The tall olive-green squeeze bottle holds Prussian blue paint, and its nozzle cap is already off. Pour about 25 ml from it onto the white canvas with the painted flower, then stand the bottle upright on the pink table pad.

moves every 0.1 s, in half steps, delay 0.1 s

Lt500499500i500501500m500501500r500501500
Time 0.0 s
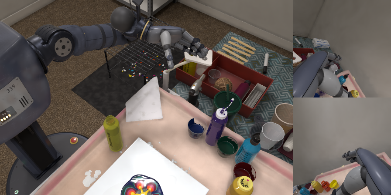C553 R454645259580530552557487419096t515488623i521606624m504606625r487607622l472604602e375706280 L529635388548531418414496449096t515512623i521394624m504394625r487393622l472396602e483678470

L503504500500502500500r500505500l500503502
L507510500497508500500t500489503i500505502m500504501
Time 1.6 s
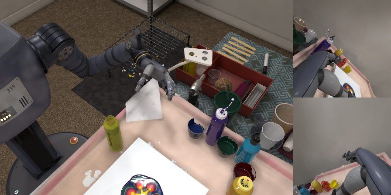C553 R454645259580530552557487419096t515488623i521606624m504606625r487607622l472604602e375706280 L502677388476508403403497524095t515508624i521399625m504398625r487398622l472399604e426721458

L431566486493528497500
L435572488493524497500e433496496
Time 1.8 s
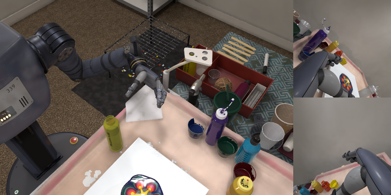C553 R454645259580530552557487419096t515488623i521606624m504606625r487607622l472604602e375706280 L493684387466505406406499534095t515508624i521399625m504398625r487398622l472399604e418722455

L440570489496518498500e435480522
L447562489499510498500e443470537
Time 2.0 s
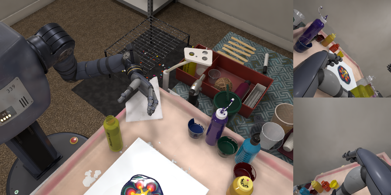C553 R454645259580530552557487419096t515488623i521606624m504606625r487607622l472604602e375707280 L487692386460503409409500540095t515508624i521399625m504398625r487398622l472399604e411720457

L459546490e456472532
L474530494501502502500e471480521
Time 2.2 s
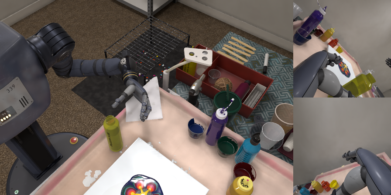C553 R454645259580530552557487419096t515488623i521606624m504606625r487607622l472604602e375707280 L482697385458503409409501542095t515508624i521399625m504398625r487398622l472399604e406717460

L485516496e485488511
L494506499500500500500e495496504
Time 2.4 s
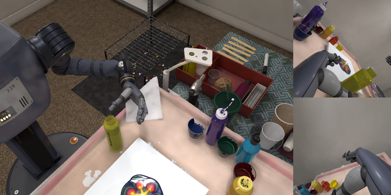C553 R454645259580530552557487419096t515488623i521606624m504606625r487607622l472604602e375706280 L480699384458504410409500542095t515508624i521399625m504398625r487398622l472399604e404716461

hold
hold
